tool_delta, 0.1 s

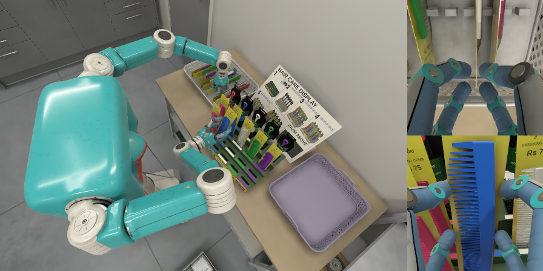R 113 746 436, 77 7 63, 34 79 -50, 63, tips 0 -38 123, 39 0 123, 0 39 122, -38 0 122. L 123 890 760, 0 100 0, 98 0 -21, 16, tips 0 15 123, 14 0 123, 0 -15 123, -15 0 123. Base. Camera 981, 3 89 46, 100 -4 0

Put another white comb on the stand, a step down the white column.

R499503513501502487485t500522493i467500488m500468488r532500488 L500500499t500501500i501500500m500500500r500500499 B500500500
